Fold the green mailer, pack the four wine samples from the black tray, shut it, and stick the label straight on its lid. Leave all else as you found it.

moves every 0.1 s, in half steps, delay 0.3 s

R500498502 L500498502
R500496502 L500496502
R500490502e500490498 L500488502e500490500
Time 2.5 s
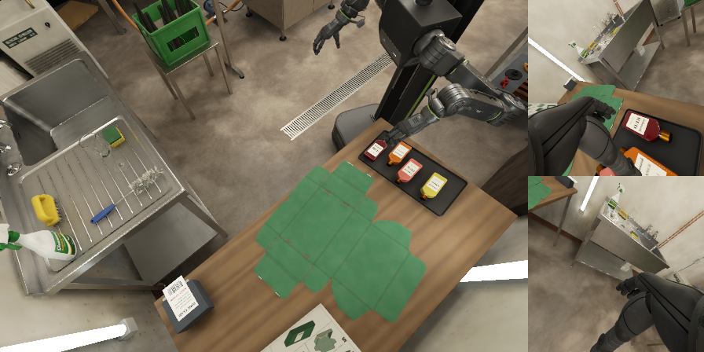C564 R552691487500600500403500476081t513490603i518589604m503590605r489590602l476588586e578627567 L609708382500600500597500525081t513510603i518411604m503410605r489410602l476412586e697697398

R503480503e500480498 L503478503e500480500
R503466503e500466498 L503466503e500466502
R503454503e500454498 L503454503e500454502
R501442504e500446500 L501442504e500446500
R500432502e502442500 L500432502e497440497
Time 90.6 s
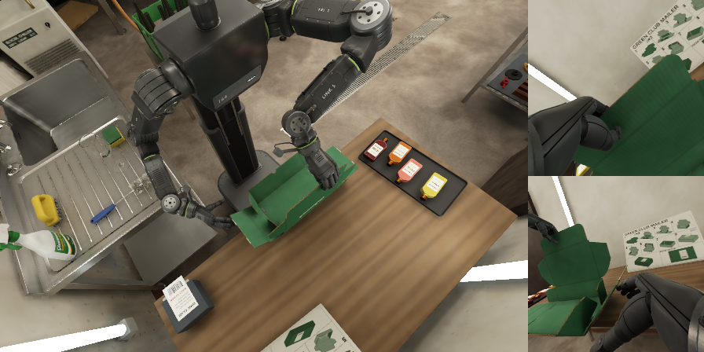C564 R449717319582546535548478415081t513490603i518589604m503589605r489590602l477588586e371681387 L526673322512598487439518577000t514454598i517445604m503445605r490443602l477432592e557605396

R560514561457520478500e577514580
R554520551456518480500e578516565
R548518538457516484500e571516544
R547506509462510487500e552520510
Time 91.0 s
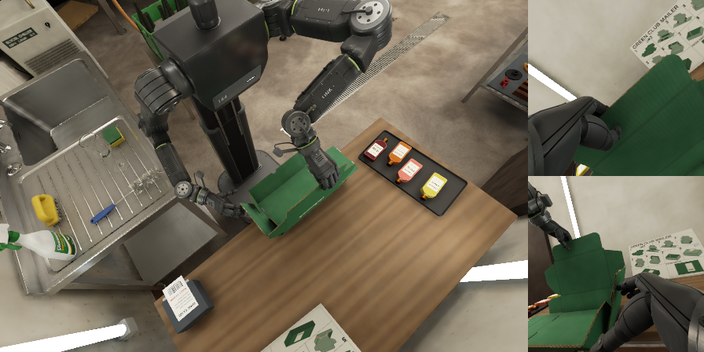C564 R461715330590541517536456417081t513490603i517590604m503589605r489590602l477588586e381683401 L526673322512598486439518577000t514454598i517445604m503445605r490443602l477432592e557606396

R548490484469506491500e539524484
R551478471470502497500e540526478
R555474474472502503500i501499500e537522483
R559478488480500517500e519514485
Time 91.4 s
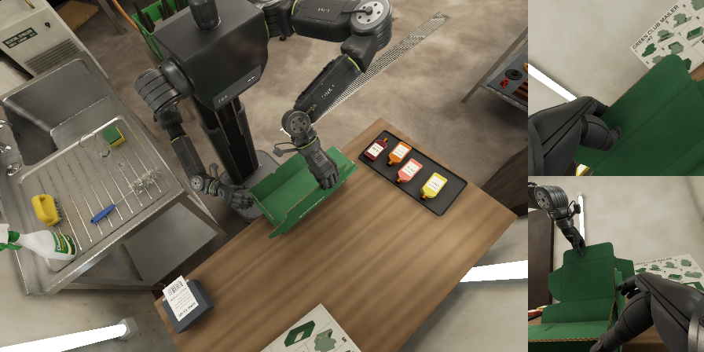C564 R468717333593536503526439426081t513490603i517590604m503589605r489590602l477588586e391686405 L526673322512598486439518577000t514454598i517445604m504445605r490443602l477432592e557606396

R560486500489500530500e487504481
R553494506502498541500i501499500
R545502507509498545500t500504501i501496501
R532504506510498543500i500494502e397484381
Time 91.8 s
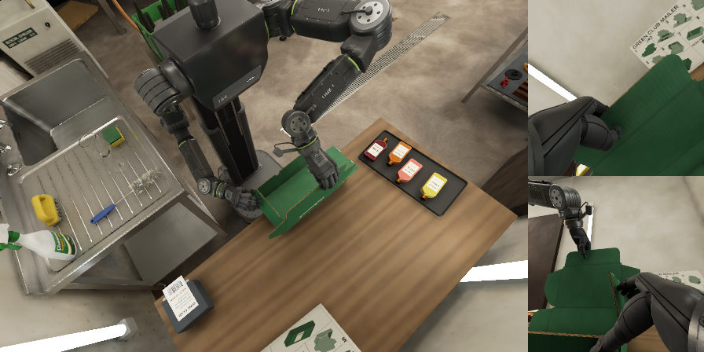C564 R477714329591541498530431434081t513487602i518589604m503589605r489590602l477588586e394688402 L526673322512598486439518577000t514454598i517444604m504445605r490443602l477432592e557606396

R522502505509498535500t500505502i500494502e417486389
R517498502507498527500t500505502i500493502e464494437
R515498501506498525500t500506502i500494502e516510500
R516502498506496532500t501506502i500494501e560522545
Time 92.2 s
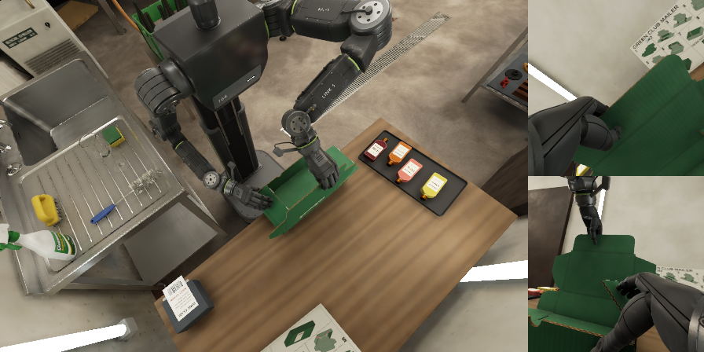C564 R482715330580560502545442432081t512487602i518587604m503589605r489590602l477588586e380687388 L526673323512598486439518577000t514454598i517445604m504445605r490443602l477432592e557606396

R516510498505496544500i500495501e589530561
R516514496504494550500i500495501e597530550
R514516497503492555500t501505502i500497501
R511516495504492557500e581526505
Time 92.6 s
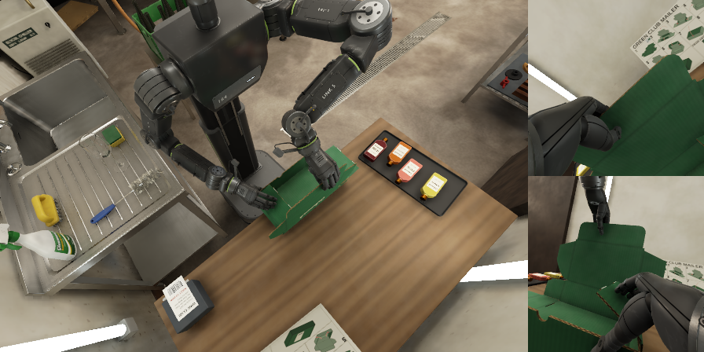C564 R485715330571570505554451432081t512489603i518581606m503589605r489590602l477588586e385689390 L526673322512598486439518577000t514454598i517445604m503445605r490443602l477432592e557606396

R510514498504492557500e560526475
R508514498504494557500e540524445
R506514501506492556500t501504501i500503499e524522420
R500512500507488552500i500509498r500499500e508516399
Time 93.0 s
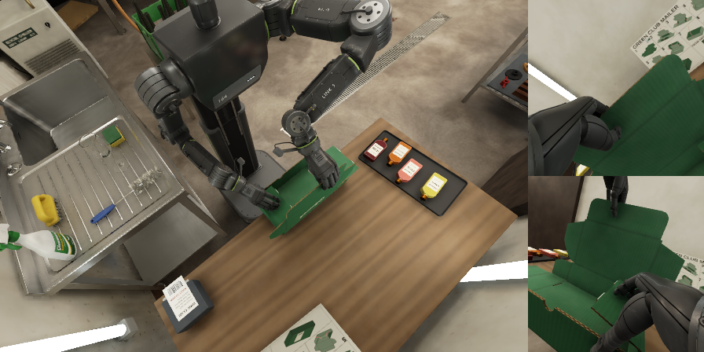C564 R486717330549587509568468434081t513490603i518578607m503589605r490590602l477588586e397693392 L526673323512598486439518577000t514454598i517445604m503445605r490443602l477432592e557606396

R494512501507480544500i500510497e496508390
R484512502502468533500i500508498r499497501
R474514504496458524500r499496501
R467516506492450516500t498501501r499494501
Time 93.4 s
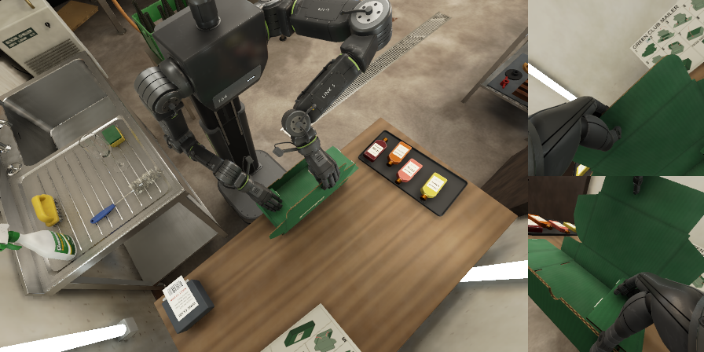C564 R487719330520597513578492438081t514491603i518585605m503589605r490593601l477588586e399696379 L526673323512598486439518577000t514454598i517445604m503445605r490443602l477432592e557606396

R465518507489448513500t498502501i500499501m500499501r500492502l500499501
R469518501486448510500t498501500m500499500r500490502
R477516497486452510500t499498499r500490502
R484512496489464507500t500497499m500499500r499491502
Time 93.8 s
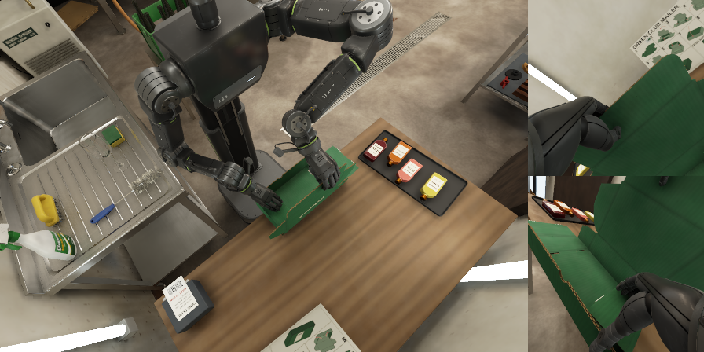C564 R483721330508599511589498455081t514493604i518589604m503589605r490594600l477588586e393694367 L527673322512598486439518577000t514454598i517445604m503445605r490443602l477432592e557605396

R491510496r499491502
hold
Rr500492502
Rr500493502
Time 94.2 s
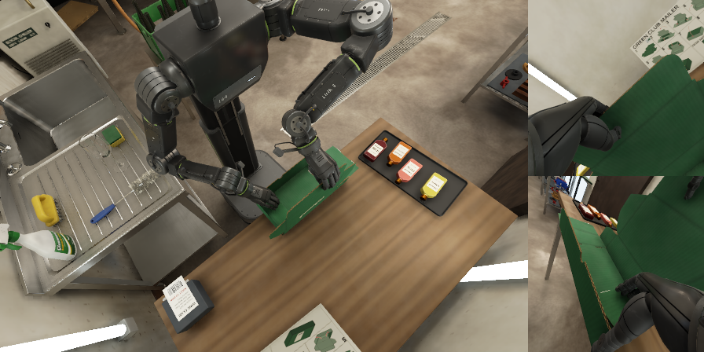C564 R480723330502600504598499478081t513491604i518586605m503588605r489589601l477587586e388691359 L527673322512598486439518577000t514454598i517445604m503445605r490443602l477432592e557605396

hold
R496504501500498502500t500501500i500501500m500499500r500492502l500499501
R493506498495486503500i500501500
R490510492487472505500t500502501i500499500m500497500r500495501
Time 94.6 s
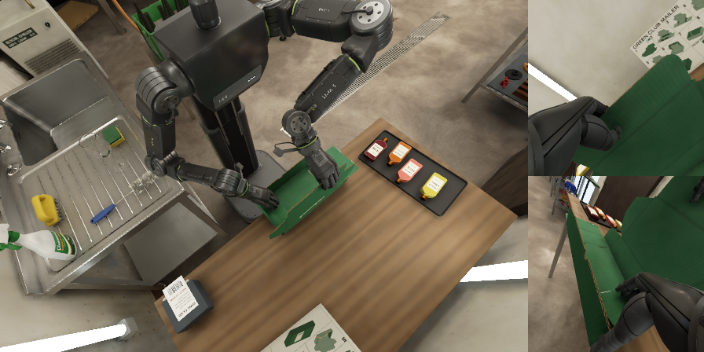C564 R480723329502600504598499479081t513491604i518586605m503588605r489588602l477587586e388691359 L526673322512598486439518577000t514454598i517445604m503445605r490443602l477432592e557605396

R487514489483460504500m500498500l500499501
R488516486480454503500t500503501i500499500m500498500r500496500l500498501
R492516483480450501500t500508502r500495500l500497502
R499514478477450499500t500519502i500496501m500496500
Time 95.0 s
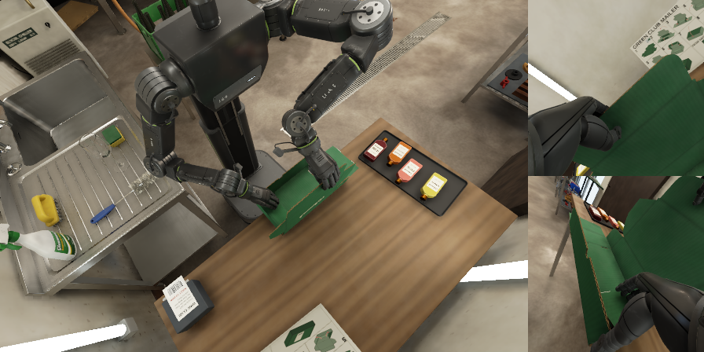C564 R479723328501600498600499490080t513492604i518584606m503586605r489586602l477585587e387689355 L526673323512598486439518577000t514454598i517445604m503445605r490443602l477432592e557605396

R505514472477450499500t501532501i500489502m500492501
R512512466479450497500t501524500i500492502m500494501r500495501 Lt501490494m500513494r500502500l500501500
R516510465478450495500t500507499m500495500r500496501l499499500
R521508466480450493500t500506498i499490500m500488499r500498500l499498501e517486453
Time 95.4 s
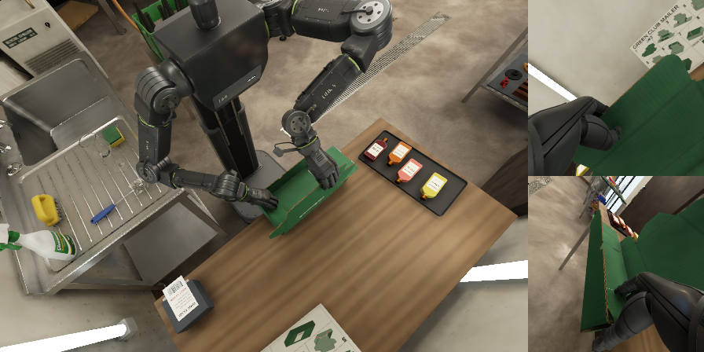C564 R479725325503599486599499517057t513510607i518578607m504582605r490582602l477581589e385685347 L526673323512598486439518577000t514454598i517445604m503445605r490443602l477432592e557605396

R523506470480452493500t500513494i499483496m500484498r500499500l500494502
R524504471481454490500t500507498i499492499m500491500l499497501
R521502478485460491500t500500501i500503501m500505501l500499500
R519502485492470494500t500503502i501503501m500505501r500494500l500498500
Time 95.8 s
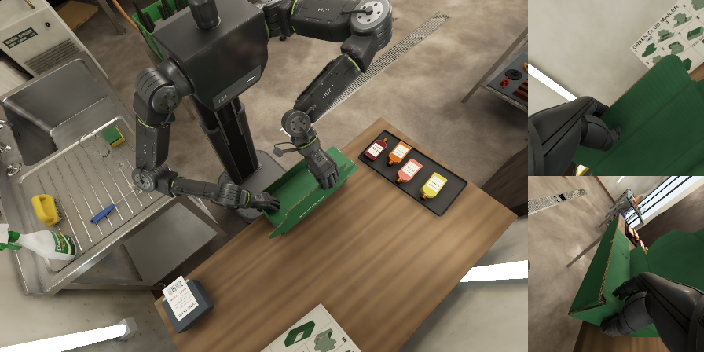C564 R482727320510597478592499540040t513520605i518571608m504572605r490579603l477578590e386683339 L526673322512598486439518577000t514454598i517445604m502445604r490444602l477433592e557606396

R513504493497480497500t500503501i501501499m500504500r500495500l501499500
R510506500502488500500t500501500i500502500m500504500r500499500l500502500
R507508502504492501500m500503500r500501500l500502500
R507508504507494504500t499504500i500498500m500498500r500498500l500497500
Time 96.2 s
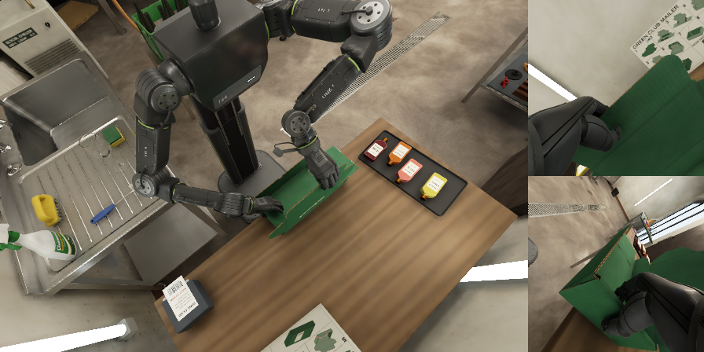C564 R485727316519595474582499558039t514519606i518571608m504571606r490575603l477575591e389681334 L526673322512598486439518577000t514454598i517445604m502445604r490444602l477433592e557606396

R506512501512496514500t499508498i500510497m500497499r500499499l500496501
R508516498516498523500t499508498i500512497m500495499r500494499l500494500
R507520494522500532500i500510498m500498500r500494500l500495500
R509520494525500533500t501517496i500498500m500498500r500500501l500502500
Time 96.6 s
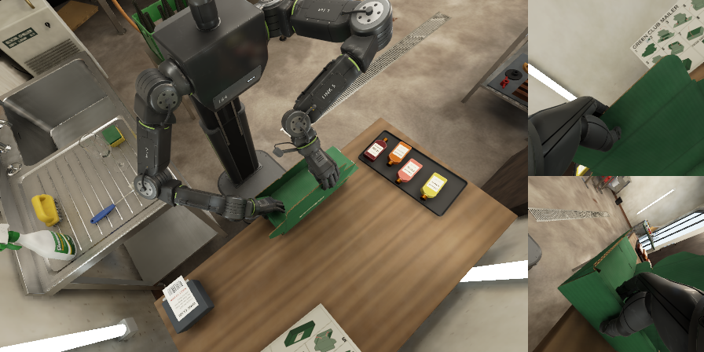C564 R486728316519596478579499562044t513517606i518575607m504571605r490573602l477573592e391681333 L526673322512598486439518577000t514454598i517445604m502445604r490444602l477433592e557606396

R505516495520500524500t503528491i499488502m500495499r500503500
R503508495t504538484i499481502m500491498
R500504498t504538483i499483501m500490498
R500502498t502526488m500489498 Lt503488494i500508498r500504499l500501500
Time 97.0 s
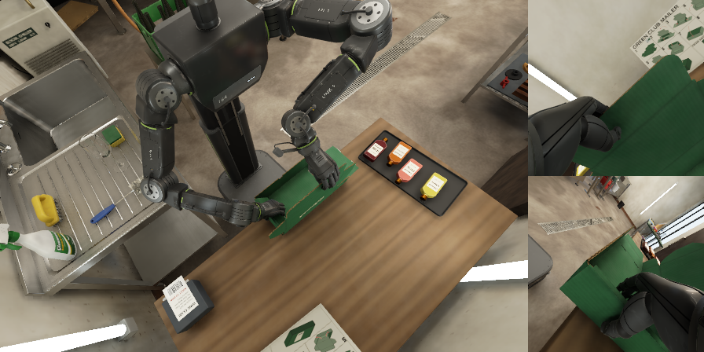C564 R486731315503599489578504562042t513521605i518579606m503570605r490571603l477573592e399681329 L526673322512598487439518577000t513454598i517445604m502445604r490443602l477433592e557605396

R498498499502502500500t501520490i500489500m501488498
R500500498t501520490r500499500l500499500
R499500496502502500500i500489499m501488497 Lt504486493i500507498m502513495l500501500
R497498497501500498500t500520490r500498500
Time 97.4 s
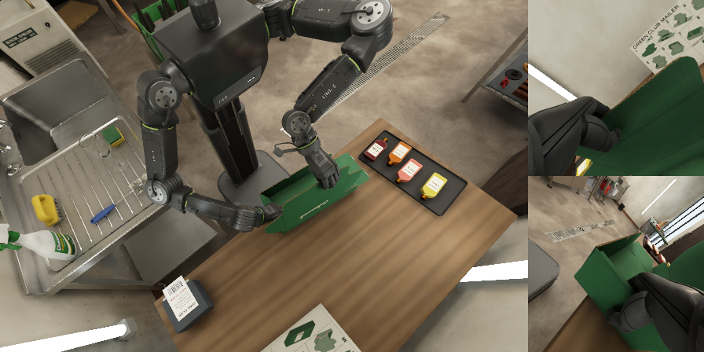C564 R486732315502600492578504562022t515535602i517571607m503568604r490573602l477574592e400681328 L526673322512598486439518577000t512456599i517446604m502445604r489442602l477434592e557605397

R497498495
R497498495501500498500m500488498l500499500
R499496496i500490499r500498500l500498500
R500494498t500518491m500488497
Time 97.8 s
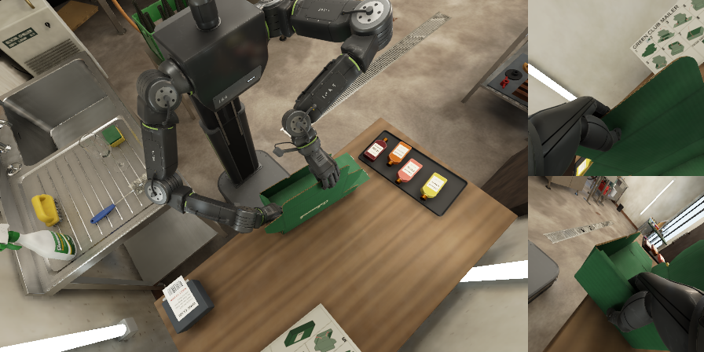C564 R486732314503600493578502562017t514537601i517568607m504565604r490571602l477573592e400681328 L527673322512598486439518577000t513455600i517446604m504444605r489442602l477434592e557605397

R500492500t500519491i500488497m500485496r500498500l499498500 Lt504486492l500501500
Rt500522491i500487497m500484496r500494500l499494500
Ri500488497
Rt501522489i500490497m500487495r500494500l500495500
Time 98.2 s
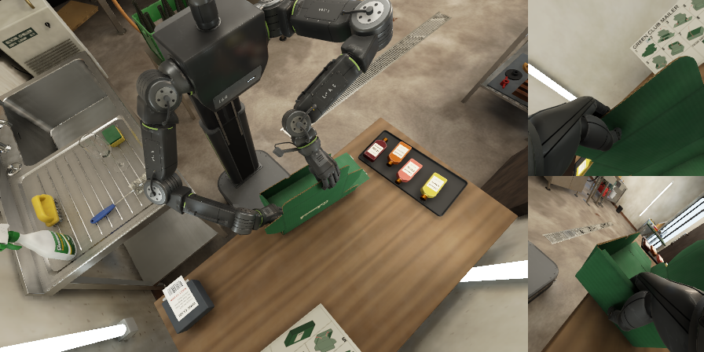C564 R485732314503600494578502562014t514539601i517566607m504564604r490569602l477571592e400681328 L527673322512598486439518577000t513455600i517446604m504444605r489442602l477435592e557605397

Rt501523489i500491497m500487495r500495500l500496500
Ri500491497m500487495r500496500l500496500
R502496501t500523489r500497500
R502496501t500525488i500490498m501486495r500498500l500498500 Lt505486491l500501500
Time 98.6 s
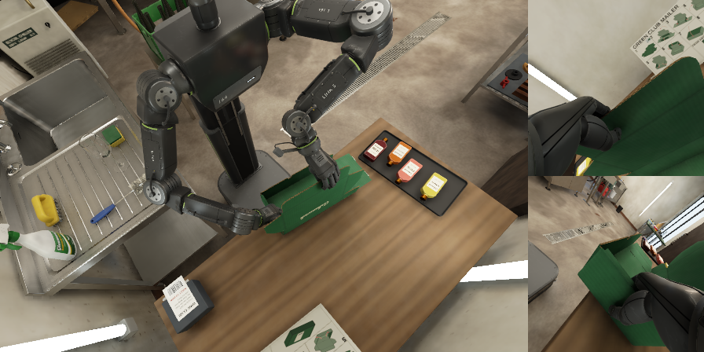C564 R485731313503600493578502562004t514542602i517560604m503557604r490562602l477564592e399681328 L527673322512598486439518577000t513455600i517446604m504444605r489441602l477435592e557605397

Rt501525487
hold
R502498501498502499500t500523488i500491498
R505498505487506489500t499519490i500493498m500487494
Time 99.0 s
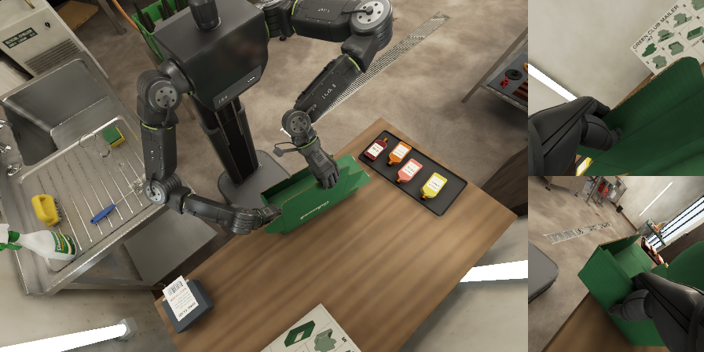C564 R485731313503600493578502562004t513543604i518560605m503557605r490559602l477561592e399681328 L527673323512598486439518577000t513455599i517446604m504444605r489441602l477436592e557605397

R506500507476510479500t498517492i500494499m500487495
R508500508466514471500t498515493i500495499m500488495
R509502510463516468500t498514493i500497499
R509502510461516466500i500498499m500489495 Lt506485492i500506498r501506498l500501500
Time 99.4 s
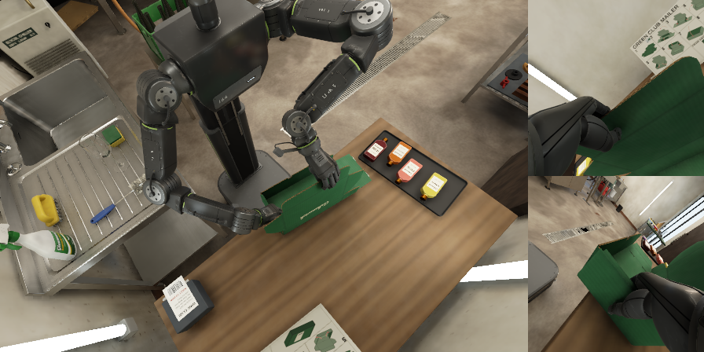C564 R485731313506599488580502560004t514542604i518560605m504557605r490559602l477561592e397681329 L527673322512598486439518577000t513455599i517446604m504444605r489441602l477436592e557605397

R509504510460516464500t498515494i500499500m500490496
R511506510461514468500i499500500m501491496
R508508508462512472500i500501500e475524568 Lt506484490r500505498l500501500
R508512506464508480500t499517493i500501500m501494497
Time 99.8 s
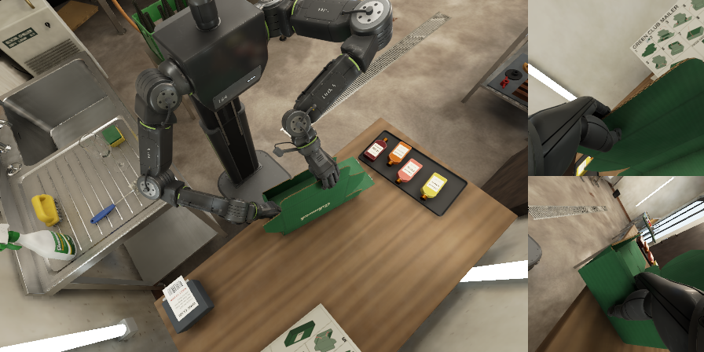C564 R487731314519594471584500554005t513540604i518558604m503556604r490559602l477561592e390683336 L526673323512598486439518577000t513456600i517446604m504444605r490441602l477437592e557605397

R508516506466504488500
R507522504468502494500t501523490m499498500
R504526501468500495500
R504528499472498495500
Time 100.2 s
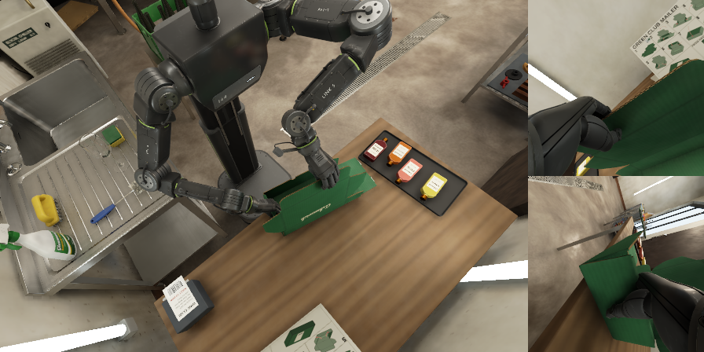C564 R488731314528584454587498549008t515536606i518559604m504553603r490559602l477561592e387686345 L526673323512598486439518577000t513456600i517446604m504444605r490440602l477437592e557606397

R504530499474498494500
Lt507484490r500504499l500501500
hold
hold
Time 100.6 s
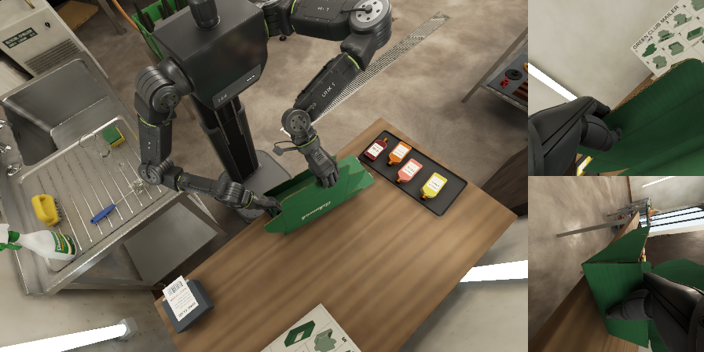C564 R488731314528577443588503548008t516535606i518559604m503553604r490559602l477561592e387688349 L526673323512598486439518577000t513455599i517446604m504444605r490441602l477437592e557605397

hold
hold
L501502494500500500500
hold
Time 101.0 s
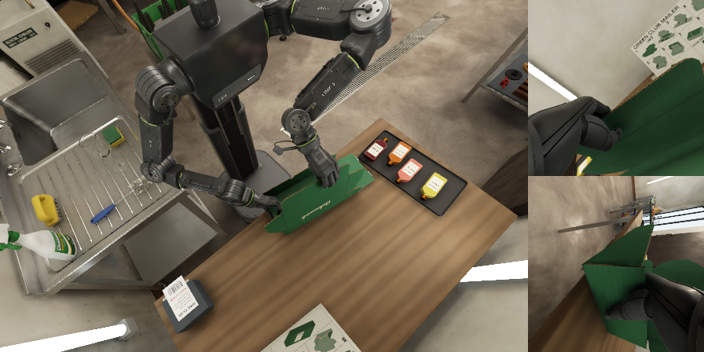C564 R489731314527576441588505547009t515535606i518559604m503553604r490559602l477561592e388688350 L526673323512598486439518577000t514455599i517446604m504444605r490441602l477437592e557605397

hold
hold
hold
R499522496490496494500t501527488i500498500 Lt505489494i500505499m500510497r500502500l500501500
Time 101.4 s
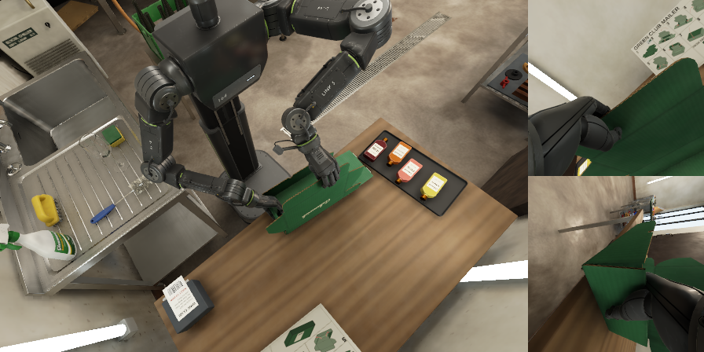C564 R489731314527576441588505547008t514536606i518559604m503554604r490559602l477561592e388689351 L527672323513598485440519577000t514455599i517445604m504444605r490441602l477438592e558605397

R500514498495498497500t502534482i500494499m500496498 Lt501497498i500501499m500503499r500501500
R498506499498500499500t503535481 Lt500501500i500499500m500499500r500499500l500499500
R498500500500500498500t503535481m501495498 L501506496t500501500i500499500m500499500r500499500l500498500
Rm501493498 L504486501503500503500t500501500i500498500m500498500r500497500l500497500e497478505
Rt503531482i499495499 L511462510t501502500i500497500m500497500r500497500l500497500e493446514
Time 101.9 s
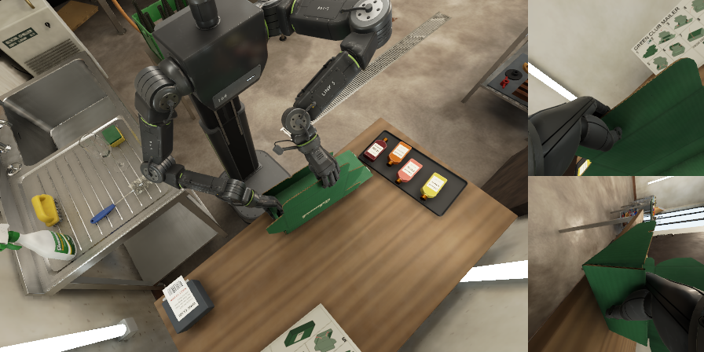C564 R488731314526577441588506547005t514538605i518556604m503555604r490559602l477561592e388689350 L527672323512598486440519577000t514456599i518445604m504444605r490441602l477438592e557605397

Rm500490497r500496499 L518434516t500511502i500493501m500494500r500493500l500495500e491414529
R497500503497496497500t503530483 L523418519t499524504i500487501m500489500r500489500l500491500e491410537
R485500499497482497500i500493498 L518432514t499529504i500483501m500485500r500485501l500486498e494434532
R474500494497470497500 L511458510t499523502i500488500m500490500r500489500l500491498
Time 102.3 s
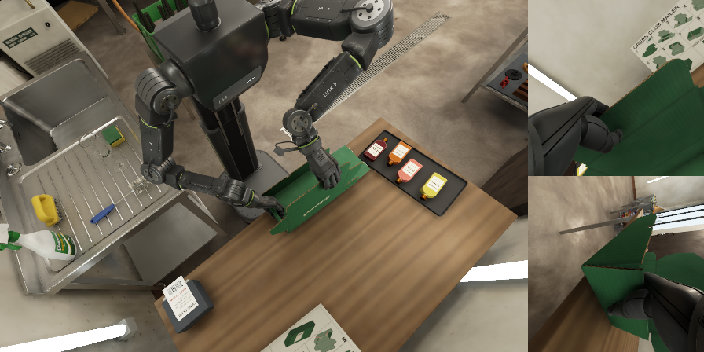C564 R488731314526577442588506547005t514541604i517558604m503558605r490559602l477561592e387688351 L528669323511599487439517578008t514461600i518441604m504440605r490437602l477433592e557599399

R469502493500466498500 Lt500514501i500495500m499496500r500496500l500497499
R473502492500474498500 Lt500507500i500501500m499501500r500501500l500501501
R482502494 Li500503500r500504500l500503501
R489502498 Lm500501500r500504500l500504501
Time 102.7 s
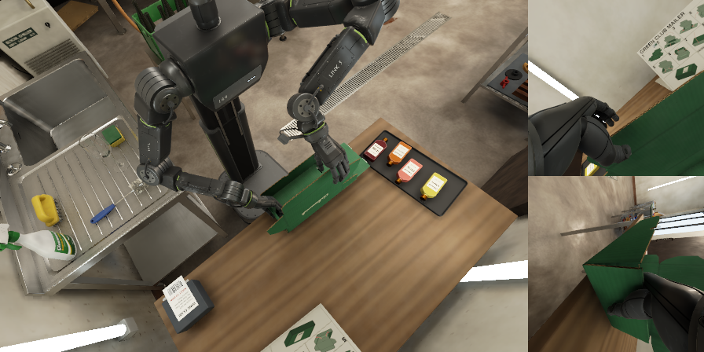C564 R486731314533576444582505557004t514541604i517559604m503558605r489558602l477561592e383683343 L531660325511599487439517578051t513490604i518425605m504427605r490423602l477421590e556591403

Rt502528484i500491498r500498500 L501500504t500501500l499501500
R497502503500498500500
Ll499498499
Rt501528484r500501500
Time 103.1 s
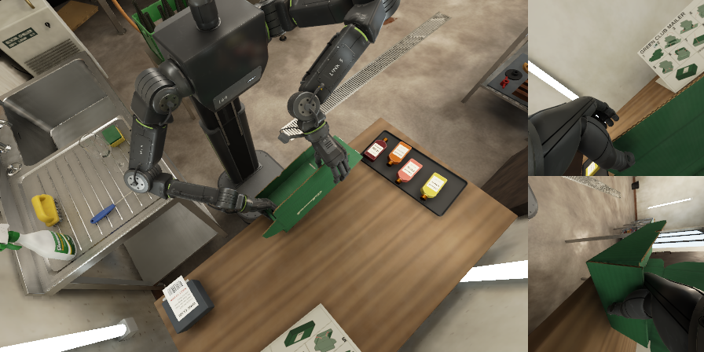C564 R484731313537576447579505562004t515542604i517559604m503557604r489557602l477561592e381679339 L530660325511599487439517578052t513493604i518428605m503428605r490427602l477427592e556591403

hold
R499500502t500522489i500493499m501492498 L504500507498500500500
R500498502499500496500t500508497i500498499m500497499r500499500 L533508535496502509500l499496499
R504494501501498494500t500499500i500501500m500501500l500501500 L566518568492504518500e563522604
